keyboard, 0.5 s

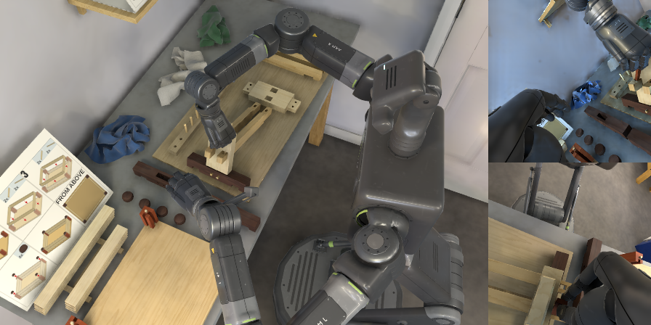R -109 1036 774, -27 93 26, 66 38 -65, 0, tips 16 35 125, 17 52 126, 6 45 62, -10 43 56, -22 42 51. L -159 962 539, -20 94 28, 55 34 -76, 92, tips 15 7 124, 21 -100 125, 5 -100 125, -12 -101 122, -27 -99 105. Base. Camera 1223, -3 83 55, 100 3 0

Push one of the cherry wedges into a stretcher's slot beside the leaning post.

R> a10 r1 w7 k6 q5 l12
